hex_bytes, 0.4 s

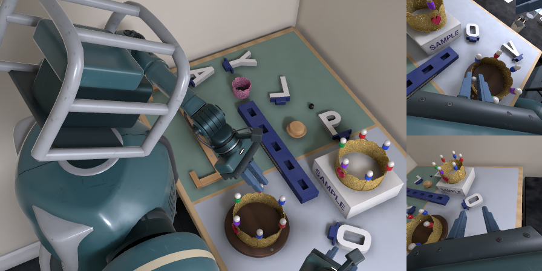R 283 1003 431, 48 59 64, 80 1 -60, 36. L 127 1042 638, 59 73 -36, -52 0 -85, 13. Base. Camera 1145, -1 80 60, 100 1 0

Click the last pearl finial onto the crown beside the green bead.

800800800800800800AC1800800800800800800B94800800800
